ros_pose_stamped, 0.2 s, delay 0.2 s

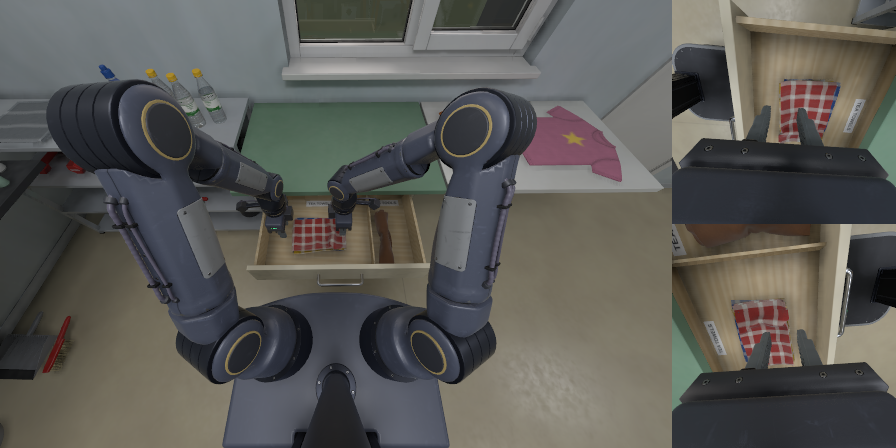R 405 -21 825, 0 0 -100, -100 -1 0, 36. L 396 174 825, 0 0 -100, 100 0 0, 36. Base. Head 0 60. Camera 42 1 1481, 49 0 -87, 0 -100 0
right_pose: {position: {x: 0.4047, y: -0.0213, z: 0.8252}, orientation: {x: -0.709, y: 0.705, z: 0.000, w: 0.001}}
right_gripper: {position: 0.0357}
left_pose: {position: {x: 0.3962, y: 0.1738, z: 0.8254}, orientation: {x: 0.706, y: 0.708, z: -0.002, w: 0.001}}
left_gripper: {position: 0.0361}
base: {forward: 0.0000, left: 0.0000, turn_left: 0.000}
head: {pan: 0.000, tilt: 1.050}

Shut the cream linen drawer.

right_pose: {position: {x: 0.4033, y: -0.0215, z: 0.8265}, orientation: {x: -0.709, y: 0.705, z: -0.001, w: 0.001}}
left_pose: {position: {x: 0.3939, y: 0.1738, z: 0.8264}, orientation: {x: 0.706, y: 0.708, z: -0.001, w: 0.002}}
base: {forward: -0.0672, left: -0.0131, turn_left: 0.002}
